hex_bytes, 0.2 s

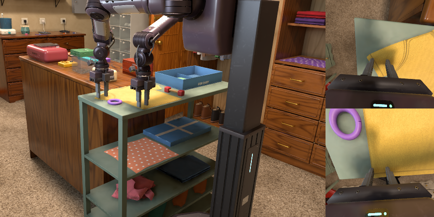R -71 443 1334, 0 100 0, 70 0 71, 34. L -276 444 1447, 0 100 0, 71 0 71, 33. Base. Camera 1362, 2 33 94, 100 -5 0

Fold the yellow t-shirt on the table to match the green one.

7F47FD816800800800B0B80680480F800800800B20800800800
